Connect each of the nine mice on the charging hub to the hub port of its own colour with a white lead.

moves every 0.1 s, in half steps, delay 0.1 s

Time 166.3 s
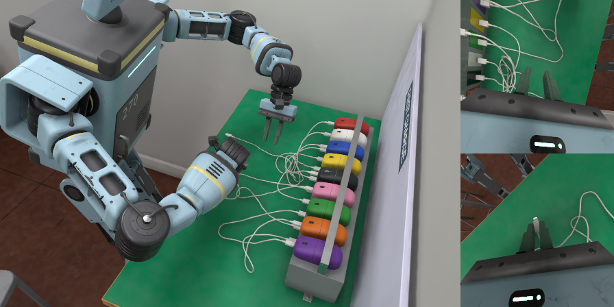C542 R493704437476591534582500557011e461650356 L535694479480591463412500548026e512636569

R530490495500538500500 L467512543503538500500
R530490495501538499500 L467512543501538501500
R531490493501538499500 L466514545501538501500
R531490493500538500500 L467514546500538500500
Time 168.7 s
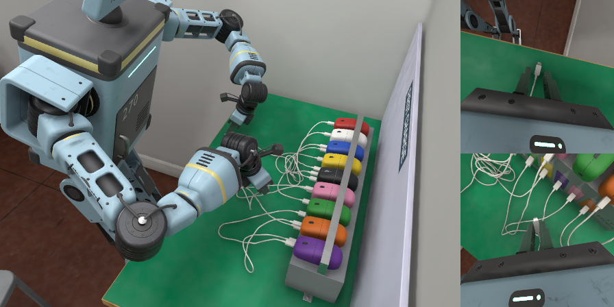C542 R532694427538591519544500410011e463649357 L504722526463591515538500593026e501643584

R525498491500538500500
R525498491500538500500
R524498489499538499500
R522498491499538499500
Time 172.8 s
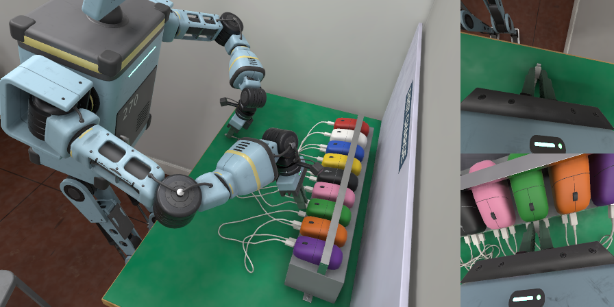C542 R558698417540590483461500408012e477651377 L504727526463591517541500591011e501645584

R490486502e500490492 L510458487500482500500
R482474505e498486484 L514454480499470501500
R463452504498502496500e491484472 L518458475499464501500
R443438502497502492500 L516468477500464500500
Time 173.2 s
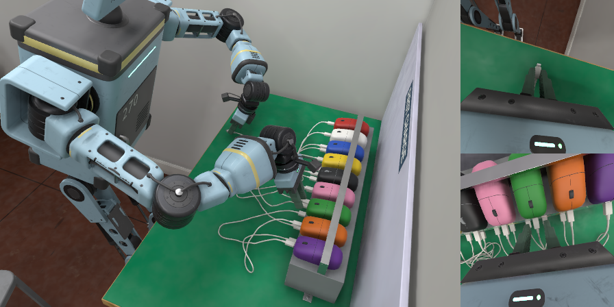C542 R555694418540590483461500408027e476649374 L506718523461591510526500597011e502641585

R432428493495500490500 L519470477500462500500
R425434487495500490500 L521474475500462500500
R429446482497500492500 L522476474500462500500
R440458482 L520476473500464500500
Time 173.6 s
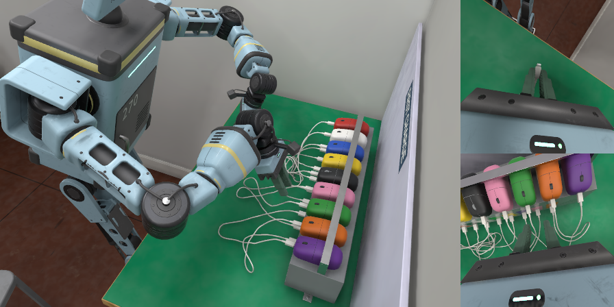C542 R540680416547586480461500408027e470646364 L510712518459591499498500600011e502639585

R457474487499500499500 L523476472500464500500
R474486492 L526478470499462499500
R489494495 L526480470497462500500
L527480471499462501500
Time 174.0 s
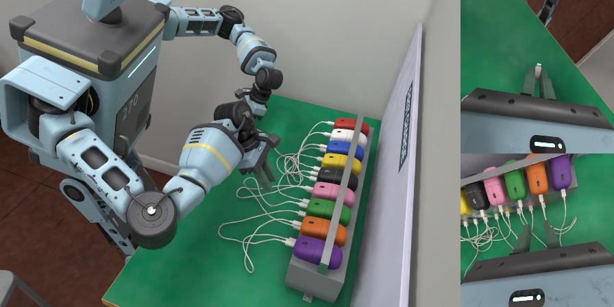C542 R532675413548585480461500408027e467645360 L515707512461591488471500596011e502638584

R500500500 L529478469500462500500e507490493
L530480468500464500500e508488491
L530480468499464499500
L530482468500462500500
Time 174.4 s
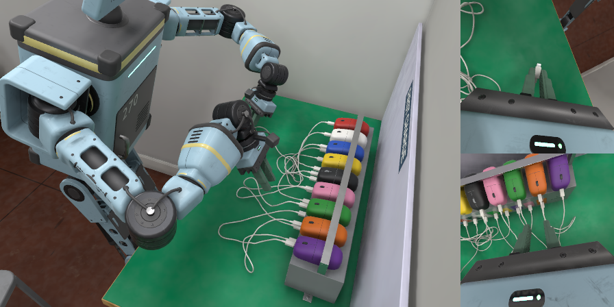C542 R532674413548585480461500408027e467645360 L522703505465591478446500584011e504637583

L532482467500462500500
L532484467499462499500
L532484469499462499500
L532484469499464499500
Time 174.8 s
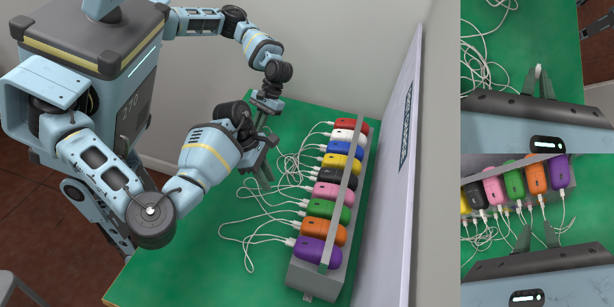C542 R532675413548585480461500408027e467645360 L528699498473591469424500565011e505636581

L533486468500464500500
L533486468500462500500
L532488469499462499500e510490487
L533488471499462499500
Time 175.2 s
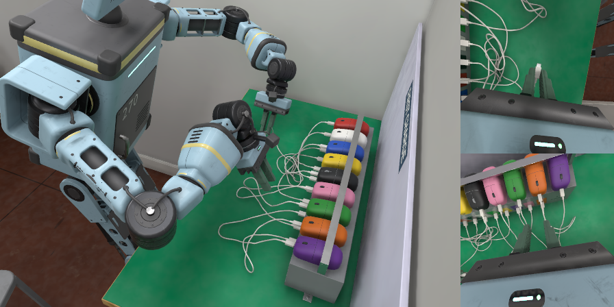C542 R532675413548585480461500408027e467645360 L536696491483591462409500542011e507635578

L532490472500462500500
L532490472500464500500
L533490474499464499500
L533490474499462499500
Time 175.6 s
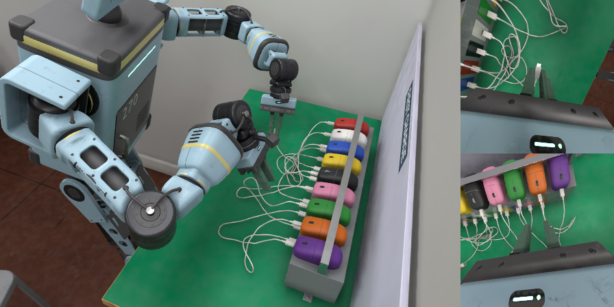C542 R532675413548585480461500408027e467645360 L543694486494591459401500515011e509635574

L530494477500462500500
L530494477499462499500
L529494475499462499500e512492481
L529494478500462500500e512490478
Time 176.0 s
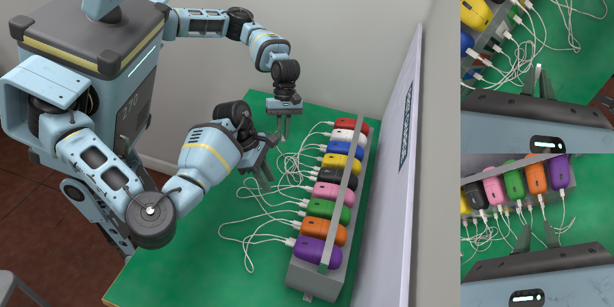C542 R532675413548585480461500408027e467645360 L549693480506591458401500487011e512634570

L528496479500462500500e511494477
L526496481499462499500
L525500482499462499500
L526500484500462500500
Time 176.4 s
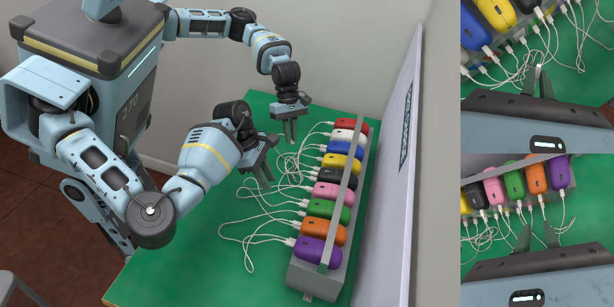C542 R532675413548585480461500408027e467645360 L555692476517591461408500460011e514633566

L526500484500462500500
L524502484499462499500
L522502485499464499500
L522502488500464500500
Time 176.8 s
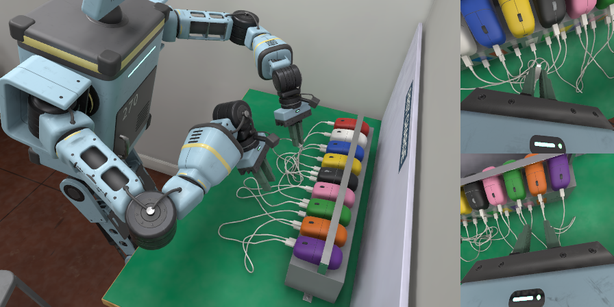C542 R532675413548585480461500408027e467645360 L561692472527591468423500436011e516634560

L521504490500462500500e510498469
L521506490499462499500e509498467
L522506488499462499500
L524508487500464500500
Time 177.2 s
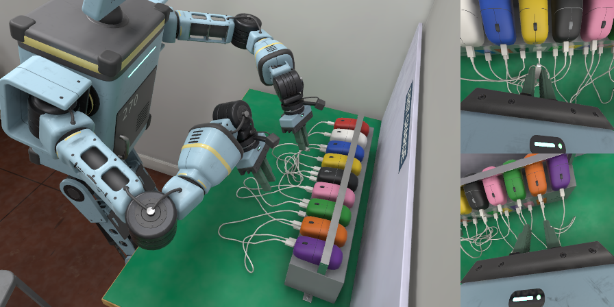C542 R532674413548585480461500408027e467645360 L565693470535590476444500417011e517634553

L525522488500470500500
L528526488500478500500
L522526491500488500500
L511522494
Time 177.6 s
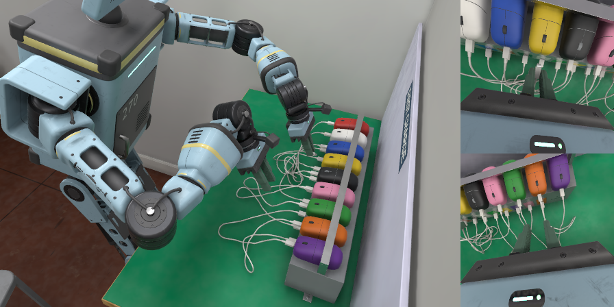C542 R532675413548585480461500408027e467645360 L571698467539591484461500408011e518637545

L504514498
hold
hold
hold
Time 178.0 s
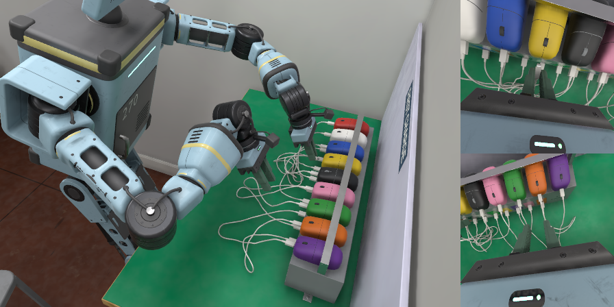C542 R532675413548585480461500408027e467645360 L572700467539591484462500408011e518638544

L503500497
L508500494
L511498494
L510498495
L511498494
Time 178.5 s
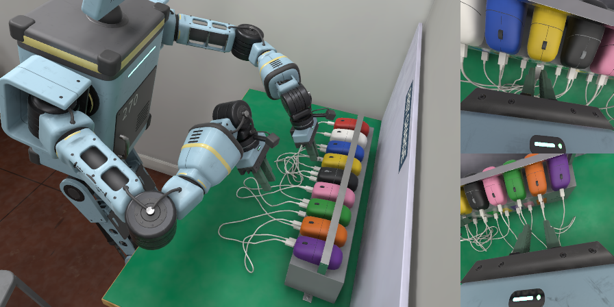C542 R532675413548585480461500408027e467645360 L574700466539591484462500408011e518638542

L514500494
L514500494
L520500494
L522500491
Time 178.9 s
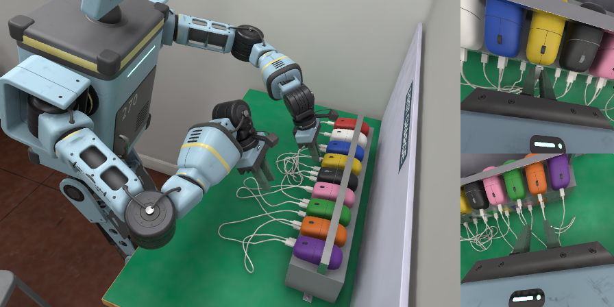C542 R531674413548585480461500408027e467645360 L576700465538591484462500408011e518638540

L520500491
L527500489
L531500488
hold
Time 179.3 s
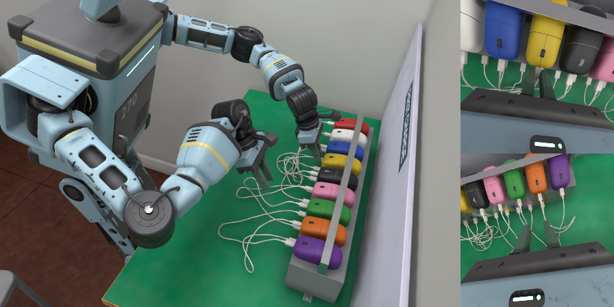C542 R531674414548585480461500408027e467645360 L576700465536592485462500408011e518638538

hold
L514500494
L500500500e501496523
L497500500
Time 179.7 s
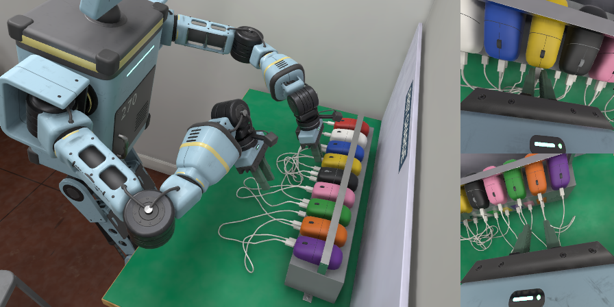C542 R531674413548585480461500408027e467645360 L576700465537592485462500408011e519638540

hold
hold
hold
L499500499500500500516
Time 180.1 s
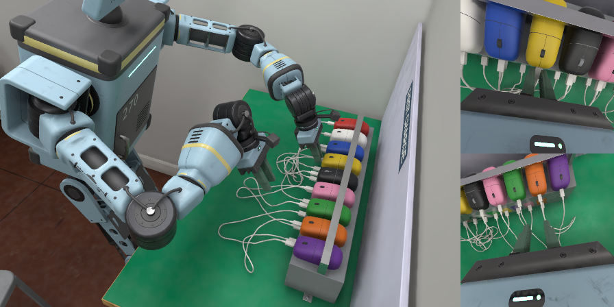C542 R532674413548585480461500408027e467645360 L576700465539591484462500408011e519637540

hold
hold
hold
hold
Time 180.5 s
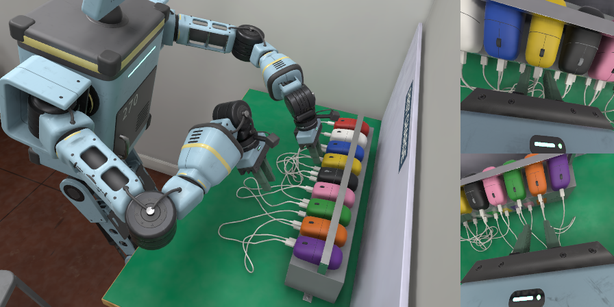C542 R532675413548585480461500408027e467645360 L576700465539591484462500408027e519637540

L494500503
L486502506
L472506509498500496500
L463512510497500492500
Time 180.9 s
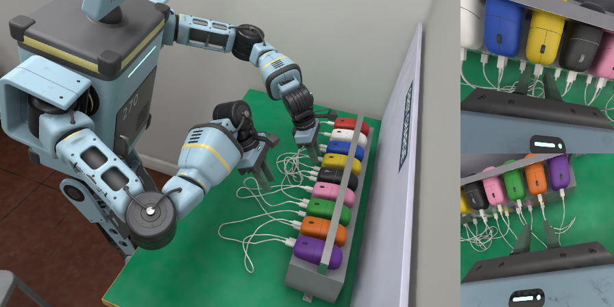C542 R532675413548585480461500408027e467645360 L573700466540590484462500408027e518638543

L468524502495500490500
L479536494495500487500
L494546486495500487500
L507548484497500492500
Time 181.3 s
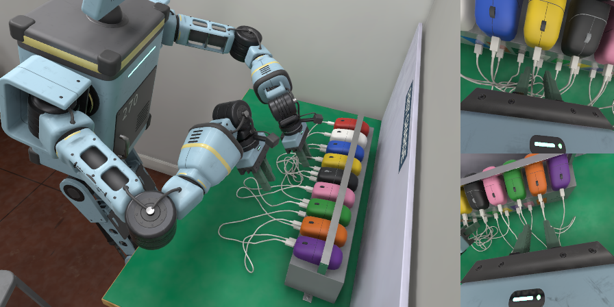C542 R532675413548585480461500408027e467645360 L568707465548586481462500407027e517643546

L514542488e498518482
Re501494499 L511534491e500510483
L510522495
L507512496
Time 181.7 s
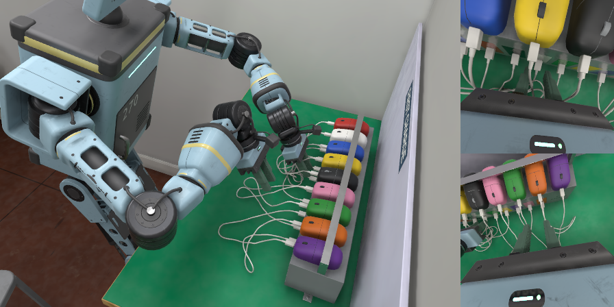C542 R532674413548585480461500408027e467644360 L570715463549585480462500407027e516646542

L503508500
hold
hold
hold
L503506497
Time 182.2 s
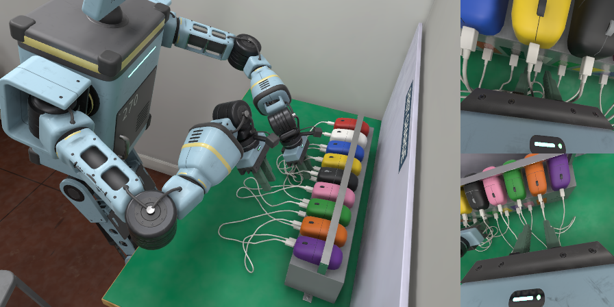C542 R532675413548585480461500408027e467644360 L571716463549585480462500407027e516647542

L508510494
L510512493
L508510494
L507510496
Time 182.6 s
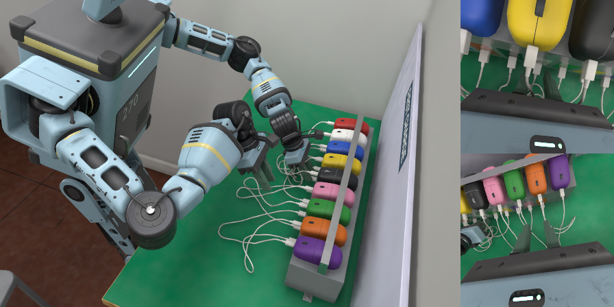C542 R532675413548585480461500408027e467644360 L572718462549585480462500407027e516648540

L506506497
hold
hold
L500500500500500500473
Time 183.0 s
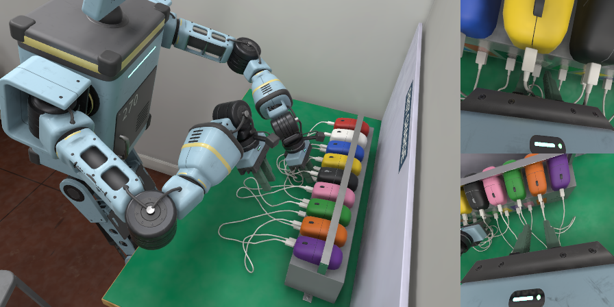C542 R532675413548585480461500408027e467644360 L573719461549585480462500407027e516649539

hold
hold
hold
L501500499
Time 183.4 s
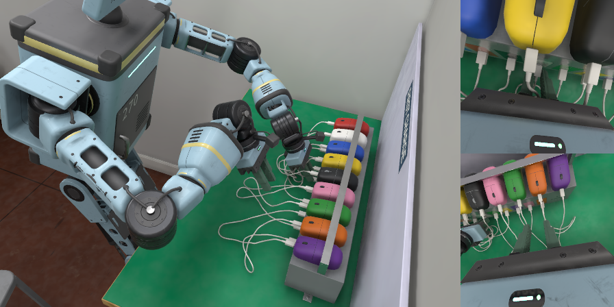C542 R532675413548585480461500408027e467644360 L573719461549585480462500407014e516649539

L507500496
L514500494
L518500492
L522500491
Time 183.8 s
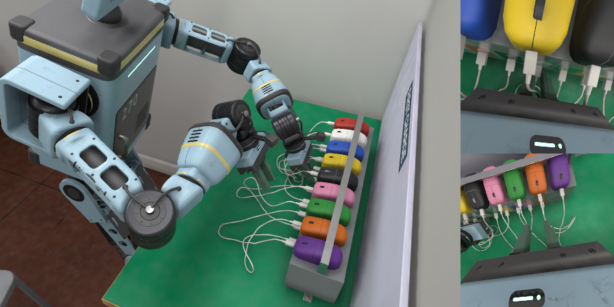C542 R531674413548585480461500408027e467644360 L574719461548585481462500407014e516649538

hold
L518500492
L510500495
L501500499
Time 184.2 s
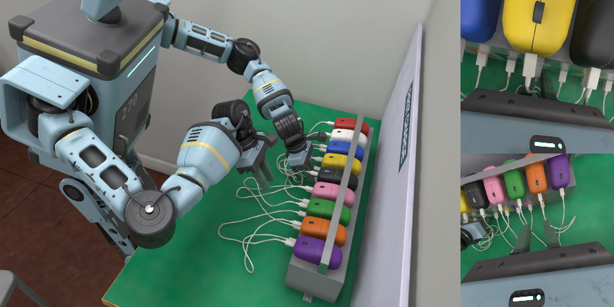C542 R531674413548585480461500408027e467644360 L574719461548586481462501407014e516649537

L500500500
hold
hold
L501500499499502499514
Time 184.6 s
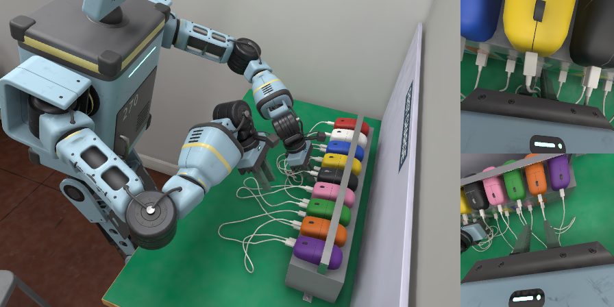C542 R532674413548585480461500408027e467644360 L574719461549585480462500407014e516649538

hold
hold
hold
L497500500
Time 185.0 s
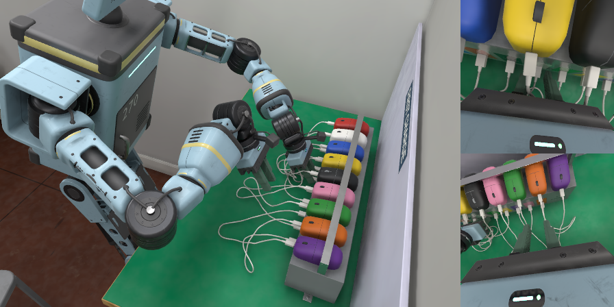C542 R532675413548585480461500408027e467644360 L574719461549585479461500408028e516649539

L493490502501500501500
L489474506
L483448512502498504500e509468522
L479428516502498507500e509454528
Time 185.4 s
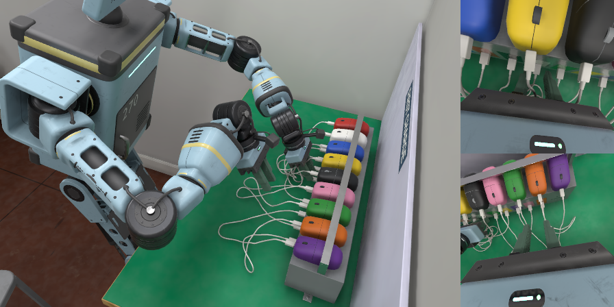C542 R532675413548585480461500408027e467644360 L572713462548586480462500408028e517646542

L479414516503500508500e509450528
L485410519503500508517e509452528
L488414524503500508500e506454528
L492412531502500507500e504452531
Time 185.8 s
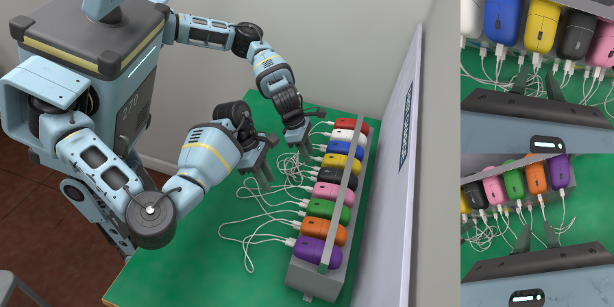C542 R532675413548585480461500408027e467645360 L568694467543588482462500408045e518635548

L497418544502500507500
L497436558503500508500
L500456564504500507500
L503476561503500506500
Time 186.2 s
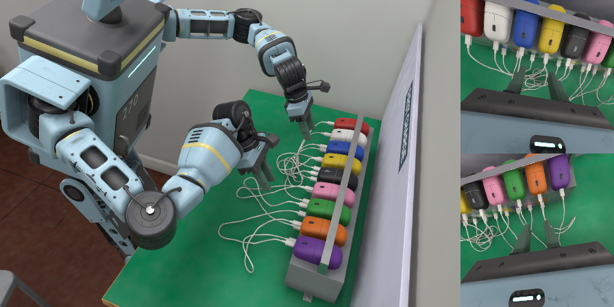C542 R532675413548585480461500408027e467644360 L568680478539591484462500408045e517628558

L503492544
L502496527
L502498513
hold
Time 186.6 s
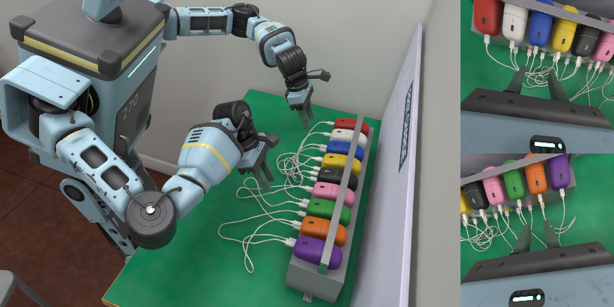C542 R532675413548585480461500408027e467644360 L568678485538591484462500408045e515627563

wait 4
L501502499
hold
hold
hold
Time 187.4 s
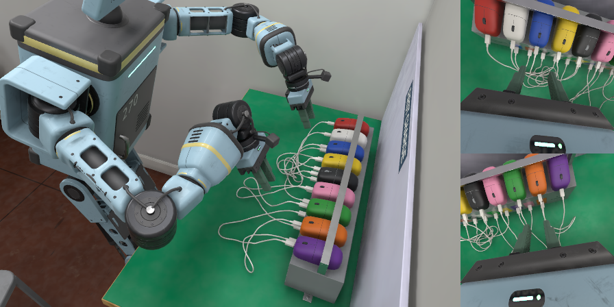C542 R532675413548585480461500408027e467644360 L568679485538591484462500408045e515627563

R501502490 L507502510500500500484
R504504479 L518504522499500499500
R507508463500500503500 L534514537498500496500e492500523
R511514450503500506500 L545524548498500493500
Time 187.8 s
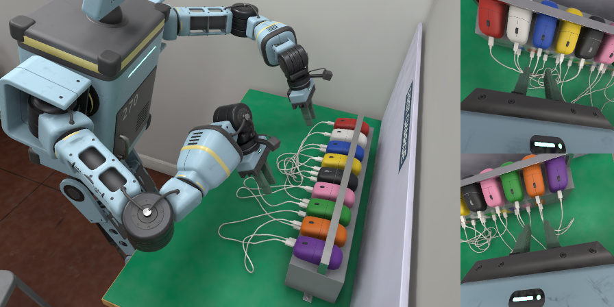C542 R533675409547586480461500408027e465644357 L572680489539591484462500408029e515627566

R514520439503500506500 L549540550495500490500
R515522437503500506500 L545556543495500487500
R517528442503500506500 L535574530495500487500
R518534446503498506500 L526582516495500487500
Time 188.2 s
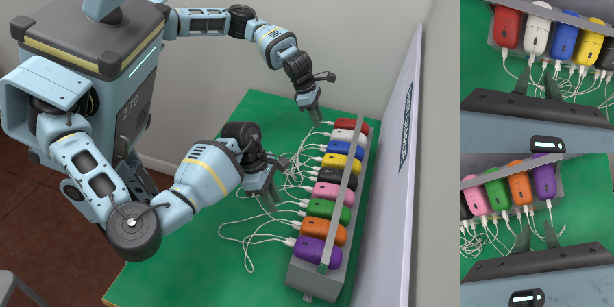C542 R536680396544588482461500408027e459645352 L581691498546587481462500408029e512634570

R520542453502498507500 L517586508
R522544460502500504500 L513582501e498534484
R520544470 L511574500e499528480
R515540478500500500500 L511562500e501524482
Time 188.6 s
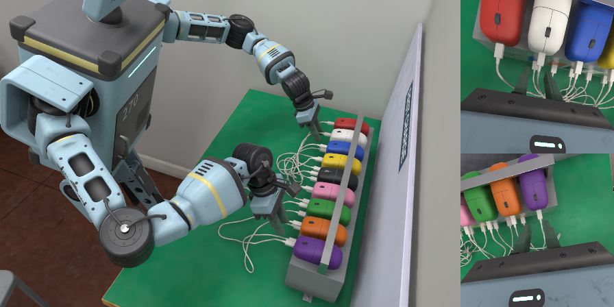C542 R540689387541590483462500408027e457647351 L585709499549585480462500408029e511641567

R510530490 L507544501
R506518497 L506524503
R503506500 L504508501
hold
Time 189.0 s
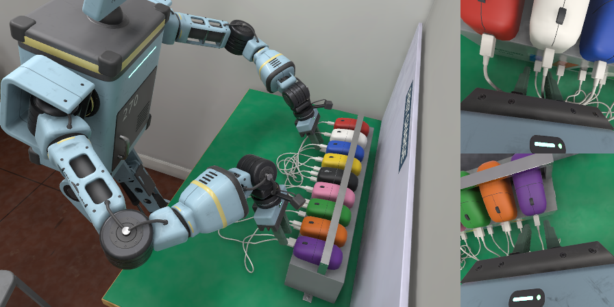C542 R542694386541590483462500408027e456649351 L586715499549585480462500407029e512644565

R500502500
hold
L500500500
R504508498 L504506498
R510516495e504498504 L508512497
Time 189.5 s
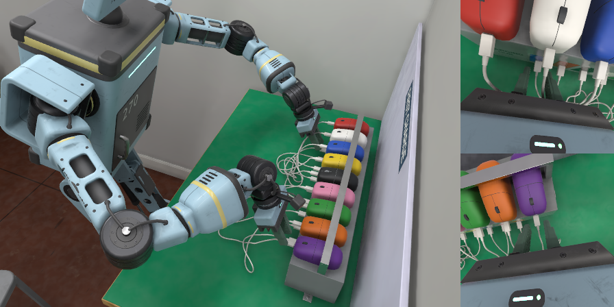C542 R542694386541590483462500408027e457649352 L586716499549585480462500408029e512645565

R511520494 L510514495
R511514497 L510510495
R506512500 L506510497
R504506498
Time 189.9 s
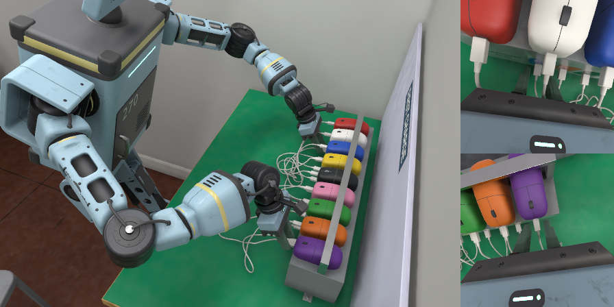C542 R544698385541590483462500408027e457650353 L588718498549585480462500408029e512646562

L501502499
hold
L500500500
R500500500500500500473 L500500500499500499471
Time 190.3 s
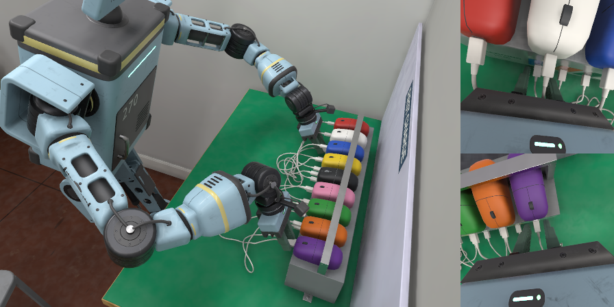C542 R545698385541590483462500408027e457650353 L588719498549585480462500408029e512646562

hold
hold
hold
L501498499
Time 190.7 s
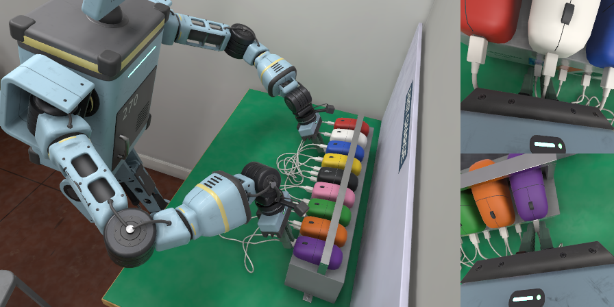C542 R545698385541590483462500408011e457650353 L588719498549585480462500407014e512646562

R506500497 L506498497
R510500495 L511498494
R517500494 L518498492
R522500491 L521498490
L520498491
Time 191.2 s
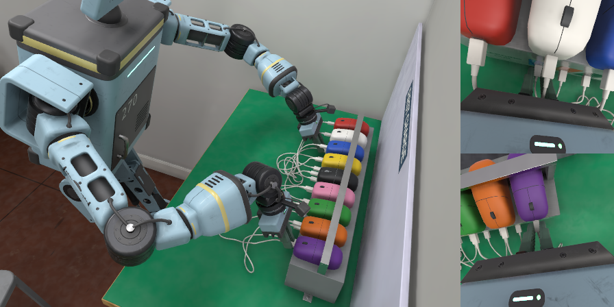C542 R545698385539590484462500408011e459650354 L589719498548585480462500407014e512646560

hold
R511500494 L511498494
R503500497 L503498497
R501500499 L501498499
